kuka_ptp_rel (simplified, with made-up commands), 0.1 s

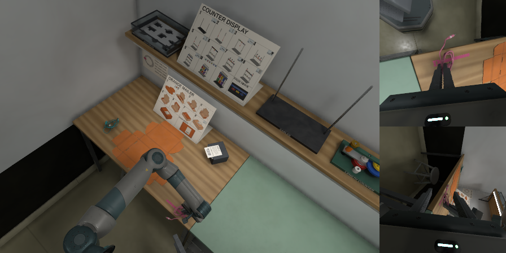R joints -22 1 -8 126 58 -67 26, 376 25 860, 39 85 -34, 14 31 94, 70. L joints 85 13 -116 100 79 -83 90, 525 93 851, 1 33 -94, 1 94 33, 5. Torso joints 790. Base. Camera 125 -74 2308, 49 30 -82, 64 -76 11

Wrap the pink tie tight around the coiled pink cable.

R: PTP_REL {A1 0.00, A2 -0.02, A3 -0.02, A4 0.01, A5 -0.05, A6 -0.01, A7 0.02}
L: PTP_REL {A1 -0.67, A2 2.13, A3 1.00, A4 1.17, A5 -1.18, A6 2.88, A7 -0.18}
L: GRIP(0.0)
